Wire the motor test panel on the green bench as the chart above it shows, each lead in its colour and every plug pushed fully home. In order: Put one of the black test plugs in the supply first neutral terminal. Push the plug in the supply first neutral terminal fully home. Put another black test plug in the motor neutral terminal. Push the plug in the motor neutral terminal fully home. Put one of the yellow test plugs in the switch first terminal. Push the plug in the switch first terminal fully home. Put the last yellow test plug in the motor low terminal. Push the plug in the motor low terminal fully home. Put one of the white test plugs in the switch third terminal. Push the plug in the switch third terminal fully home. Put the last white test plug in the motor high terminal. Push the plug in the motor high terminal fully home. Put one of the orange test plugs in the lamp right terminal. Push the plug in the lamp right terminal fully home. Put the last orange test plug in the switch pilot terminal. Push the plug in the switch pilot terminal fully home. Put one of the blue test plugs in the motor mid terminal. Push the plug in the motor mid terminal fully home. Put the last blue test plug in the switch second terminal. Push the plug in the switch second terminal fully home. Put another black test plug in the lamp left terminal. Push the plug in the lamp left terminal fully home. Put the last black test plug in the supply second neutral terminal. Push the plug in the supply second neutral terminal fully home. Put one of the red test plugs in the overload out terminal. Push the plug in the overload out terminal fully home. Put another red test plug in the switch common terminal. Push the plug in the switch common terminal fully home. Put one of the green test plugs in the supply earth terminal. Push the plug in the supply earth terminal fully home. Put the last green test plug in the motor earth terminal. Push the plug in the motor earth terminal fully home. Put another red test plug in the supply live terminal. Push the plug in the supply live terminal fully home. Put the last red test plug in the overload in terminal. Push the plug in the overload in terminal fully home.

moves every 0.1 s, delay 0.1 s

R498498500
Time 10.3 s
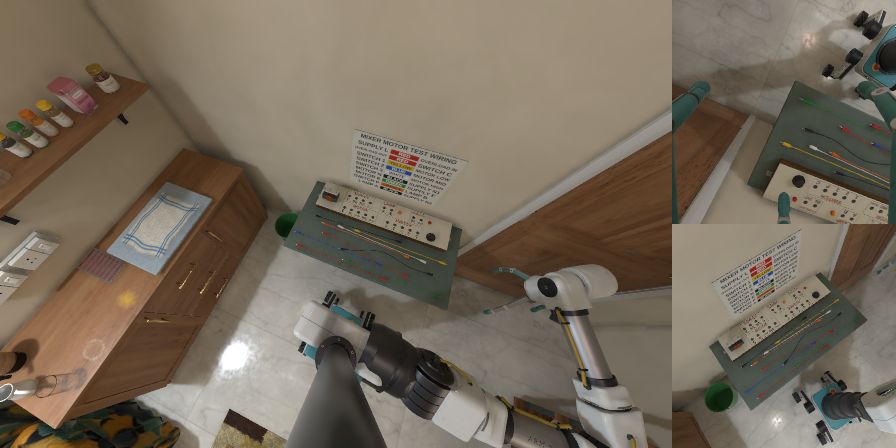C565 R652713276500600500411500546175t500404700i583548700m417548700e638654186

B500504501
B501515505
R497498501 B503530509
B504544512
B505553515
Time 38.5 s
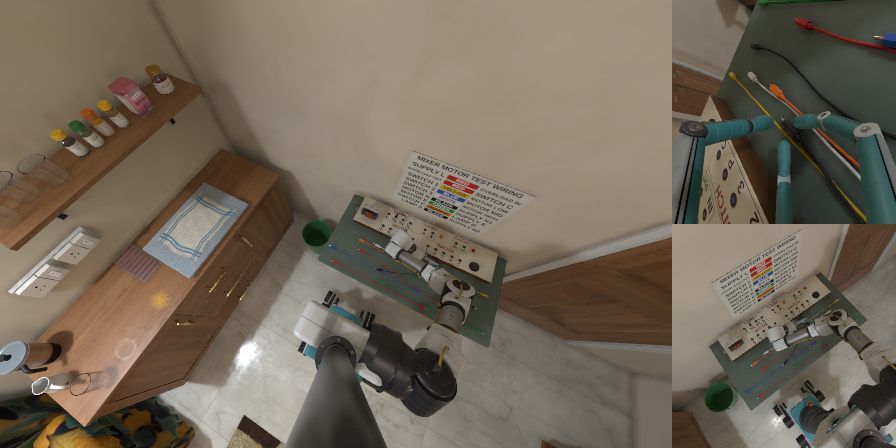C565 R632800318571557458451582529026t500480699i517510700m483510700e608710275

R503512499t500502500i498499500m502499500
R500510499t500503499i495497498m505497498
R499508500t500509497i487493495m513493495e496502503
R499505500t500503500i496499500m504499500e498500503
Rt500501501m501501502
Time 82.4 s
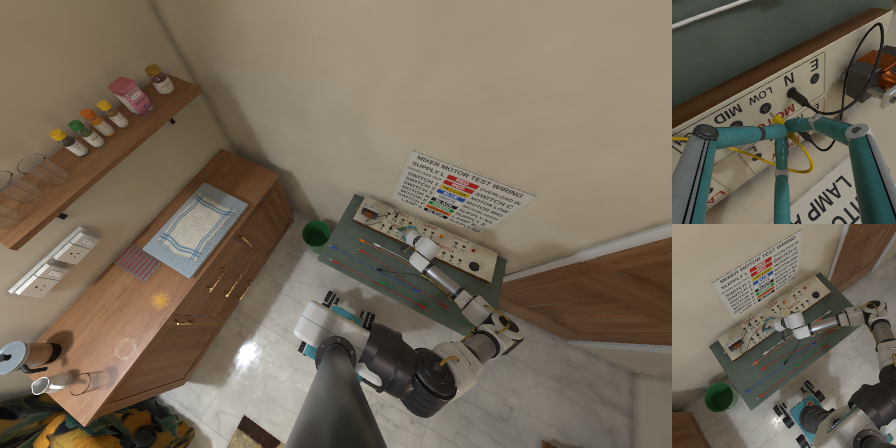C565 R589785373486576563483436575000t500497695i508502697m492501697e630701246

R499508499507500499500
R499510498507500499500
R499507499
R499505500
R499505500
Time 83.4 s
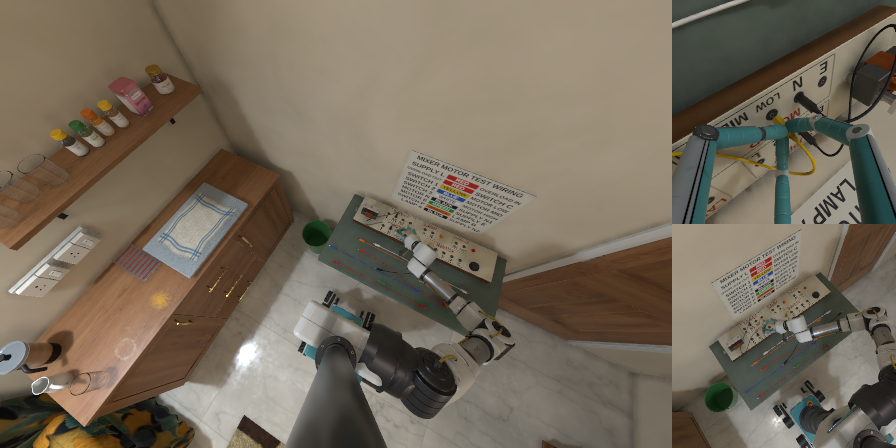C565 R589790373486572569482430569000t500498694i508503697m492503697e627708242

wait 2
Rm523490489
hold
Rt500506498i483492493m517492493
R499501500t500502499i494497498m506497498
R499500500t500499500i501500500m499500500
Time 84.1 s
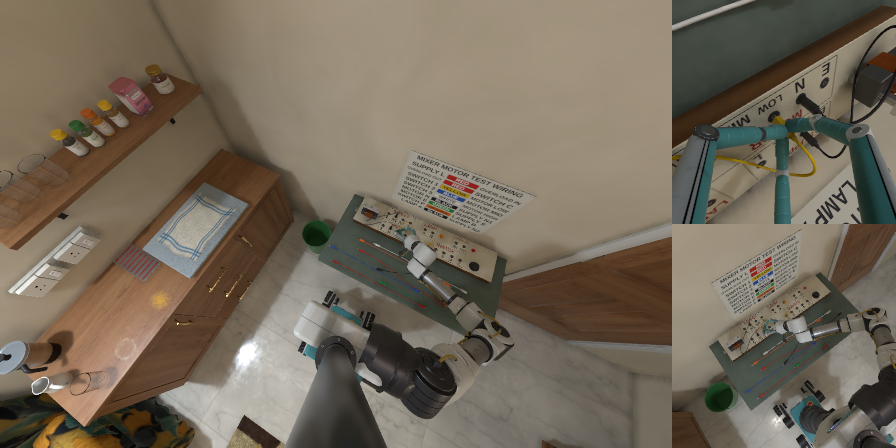C565 R589791373486571569482430569000t500498694i508503697m492502697e627709242

Rt500499500i501501500m499501500
R498499500t500498500i502501500m498501500
Rm498501500
R498498500499500500500i501501500
R498496502492500498500
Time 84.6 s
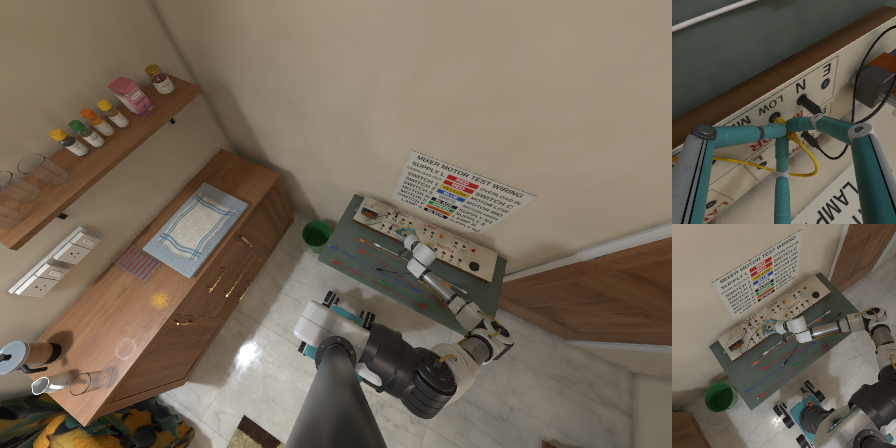C565 R589791373487572568482430570005t500496695i511504697m490503698e626709242

R498495505484500496500t500497502i501501501m499502501
R497493509475501494500t500493503i502503501m498503501
R496494509469501493500t500493503e494457571
R495493510466501492500i501503501
R495493509465501491500t500498501
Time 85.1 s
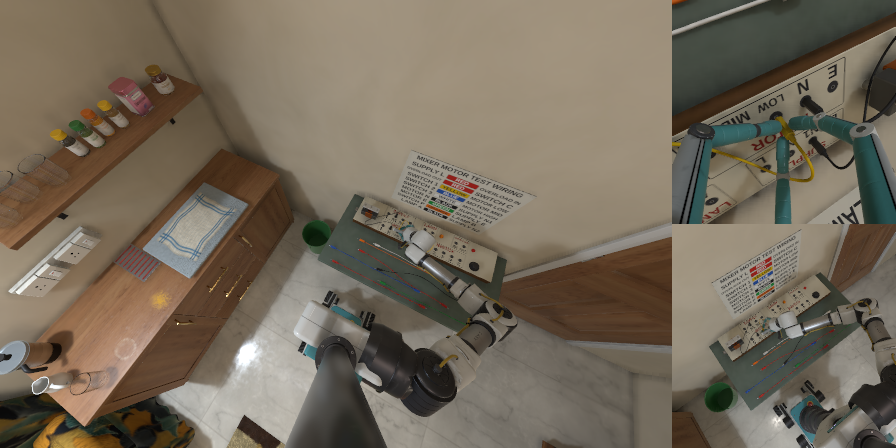C565 R589791374492587549480451585013t500489697i513506698m487506699e627698259

R495493508468501492500t500497501i501501501m499501501
R495494507473500493500t500499502i499499501m501500501
R496496504482500496500t500502501i496498500m503499500
Rm504498500
R499499499t500505500i495497500m504498500
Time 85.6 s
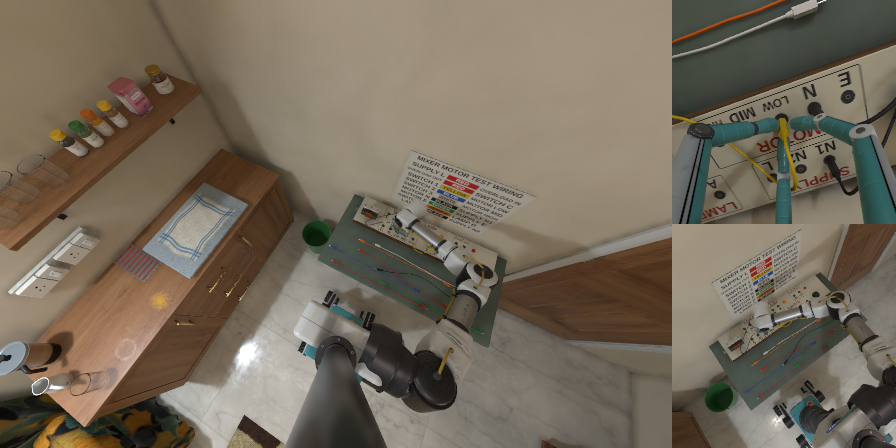C565 R589790374502600507477493597014t500487700i512507700m488507699e614688286

R500500498t500505500i496498500m504498500
R499502499t500501500i496498500m500501500
R499503499t500505498i494496497m506496497
R499504500t500513494i484490492m517490492
R499503499t500519492i477486488m525485488
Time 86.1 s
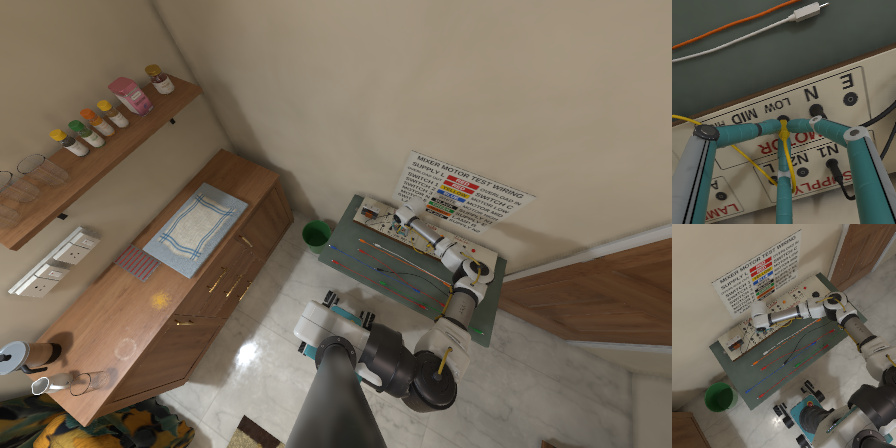C565 R589791374502600505478496597008t500490700i508505700m490506700e612688287

R499504499t500520491i475485487m527484487
R499506498t500520492i474485487m528483487
R499508498
R499509497m528483486
R499511497i475484487m527484487
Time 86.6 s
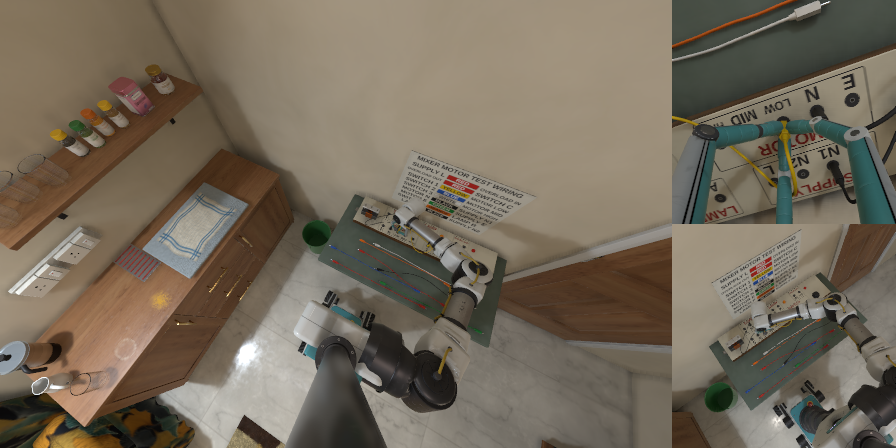C565 R589792375502600505478496597005t500492698i507505699m491506699e612688288

R499513497
R499514497
R499512497
hold
hold
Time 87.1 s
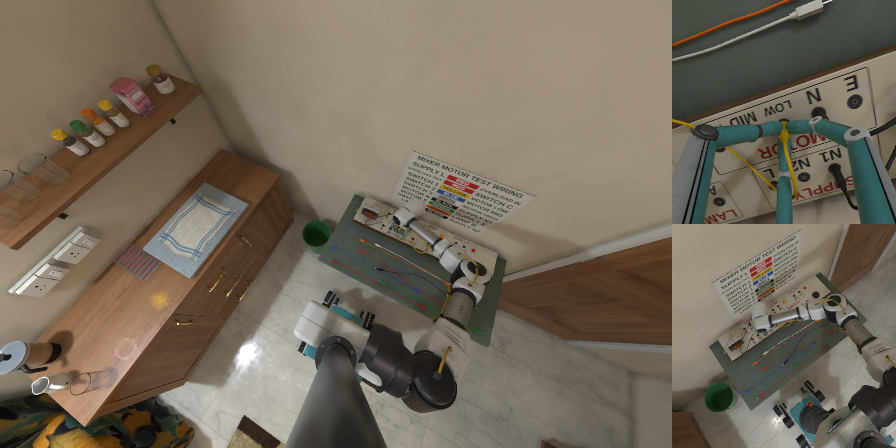C565 R589793375502600506477495597005t500492698i507505698m491506699e612690288

hold
R499505498t500510497i487492495m514492495
R498500499t500500501i500500501m500500501
R498500500t500499500i501500500m499500500
R498499499t500498500i501500500m499500500
R499491498t500498499i501501499m499501499e504493500
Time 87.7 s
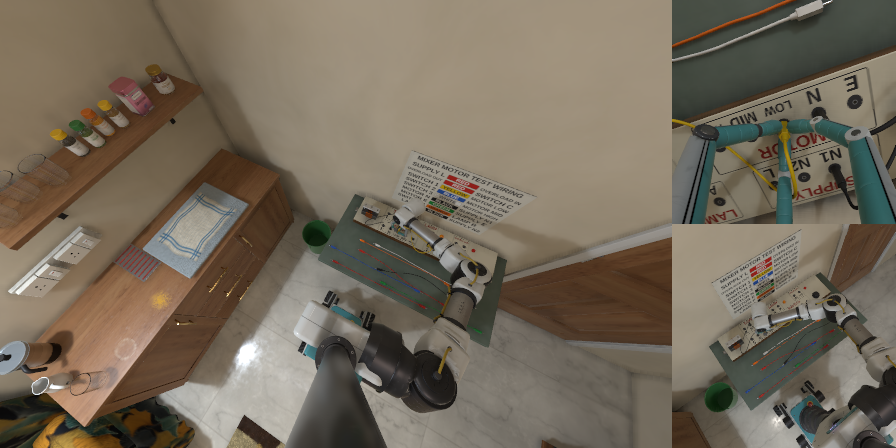C565 R589793374502600505478496597008t500491699i508506699m489507700e612689288

R501481496t500498499i502501499m498501499
R506469491t500493500i507504500m494503499
R514462483500500499500t500493501i507503501m495503500
R526462470499498498500t500494501m497502501
R537465459497496496500t500497501e535476469
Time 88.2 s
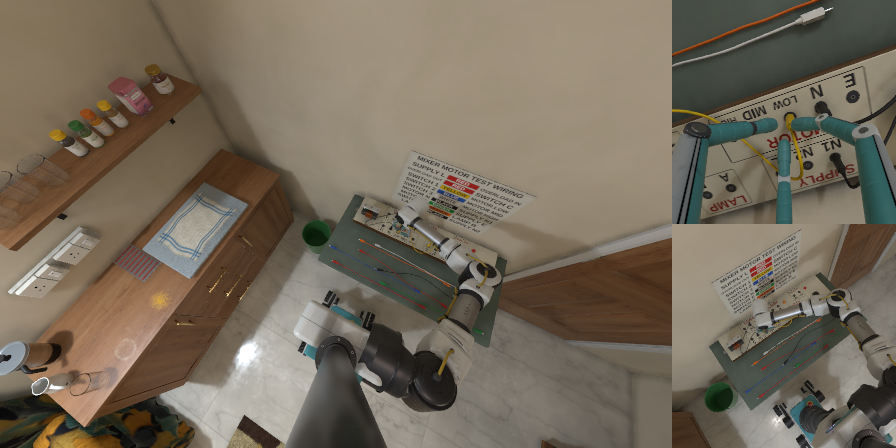C565 R591785371503600505478496597022t500484698i514509699m484510699e617684284

R545475450494493492500e533477466
R548483447491490489500e527479469
R547492447488487486500
R545497450485484485500
R542501453483483483500
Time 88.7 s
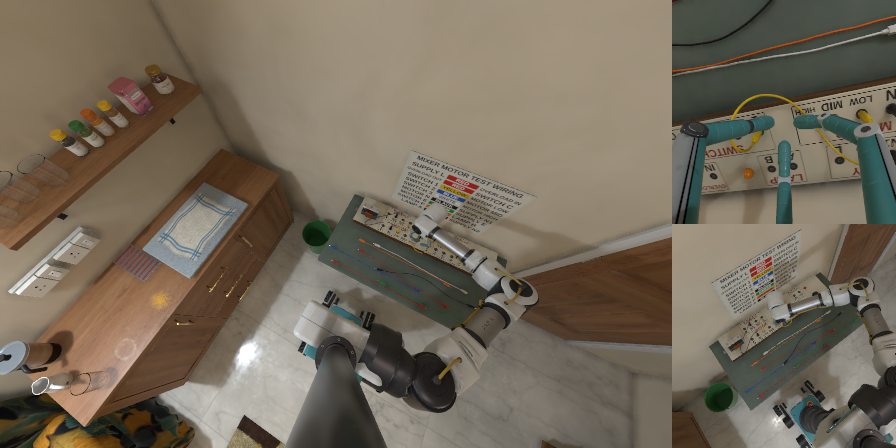C565 R611774350515599497466508594025t500481699i516510699m484510699e630675270

R540504455481482483500
R537507457479482483500e499497503
R537509458478482483500e497500506
R538511459477483483500e495503508
R538514457476484484500
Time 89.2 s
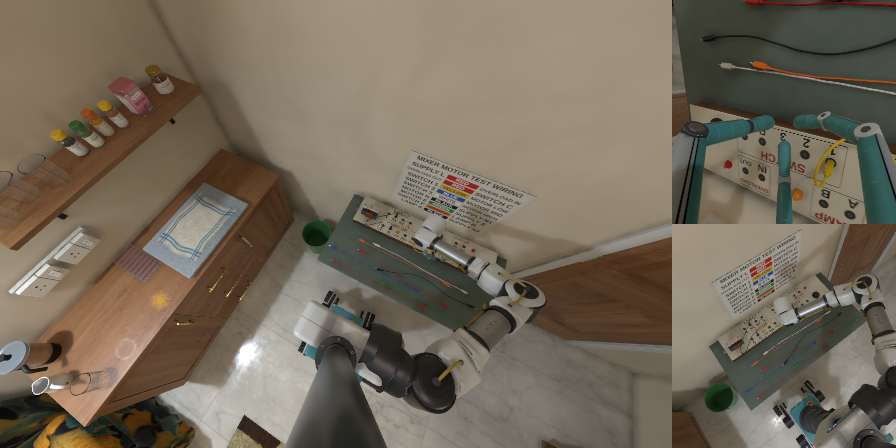C565 R631776329542588478449543574025t500481699i516510699m484510699e632672268

R540517455477485486500
R542521453478487488500
R542525453481490490500
R541529455483492492500
R534532462487494494500e497526489
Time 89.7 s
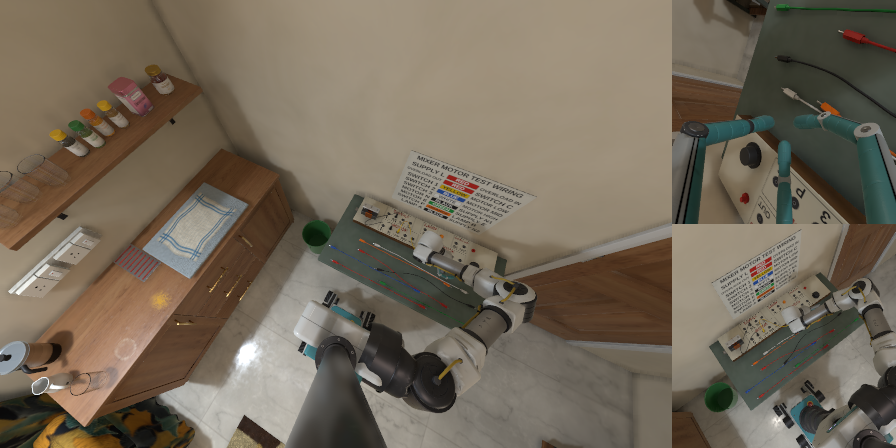C565 R652783308565567463448574542025t500481699i516510699m484510699e631678268

R527533470491496495500e495530489
R517531480e494531489
R509526488e494528490
R503516495500499500500e496519491
R500507498e498509496
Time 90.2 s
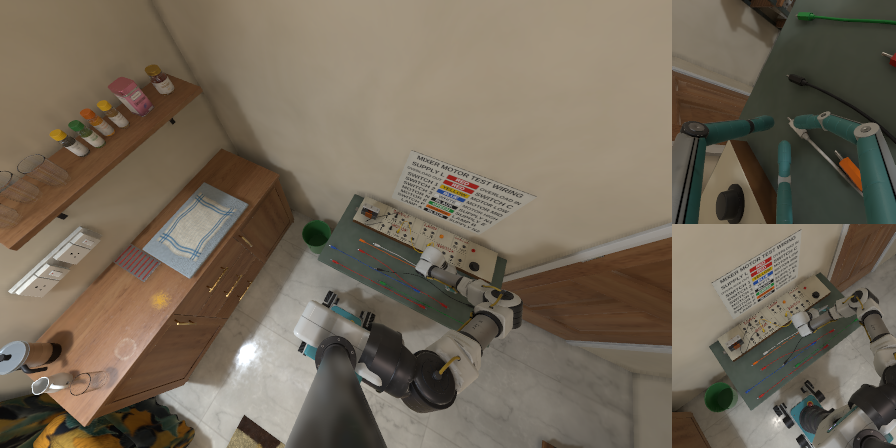C565 R664797295571557458451582529025t500481699i516510699m484510699e629690263

hold
hold
hold
R501504499
R503509498500499500500
R503512498
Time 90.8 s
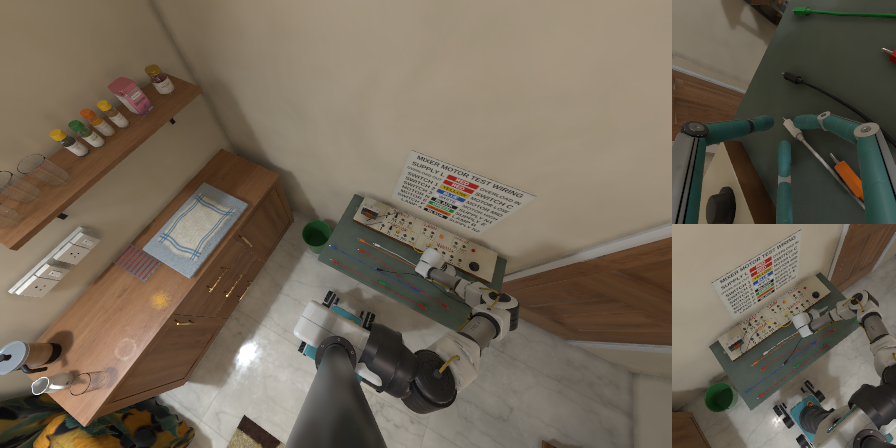C565 R664800295571557459450582529025t500481699i516510699m484510699e628692262

R501511498t500502500i499499500m501499500
R499510499t500505499i493496498m507496498
R499508500t500502500i498499500m501499500
Rt500504500i497498500m503498500
Rt500501500i498500500m501500500
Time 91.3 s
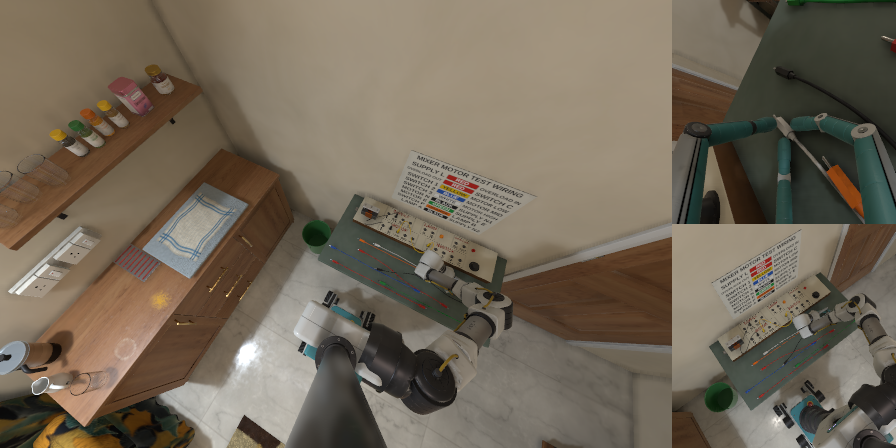C565 R665805295571557460450582528016t500484699i512507698m488507698e626695263

Rt500510496i488495496m511495496
Rt500517493i478489491m521490491
Rt500519493i475487489m525487489
Ri478491490m522491490
Rt500510496m523491490
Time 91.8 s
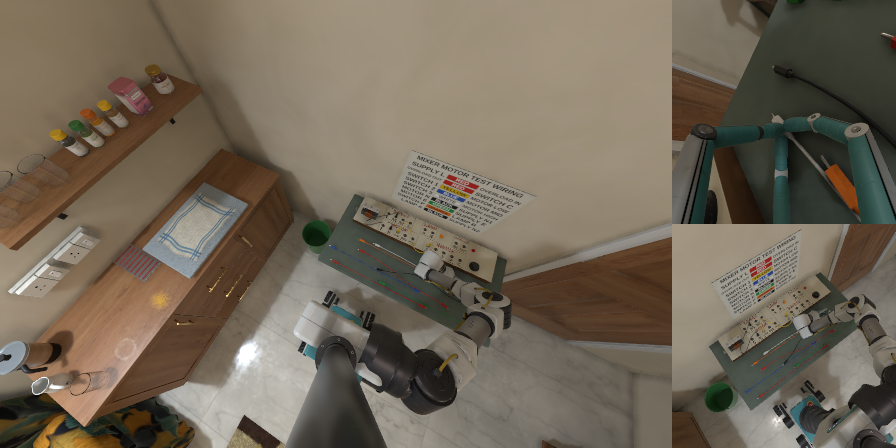C565 R665805295571557460450582528001t500496695i508501697m491501696e626696263

R499499499i477492490
hold
Rm523492490
R499495499
R498490499
R496481501501500500500
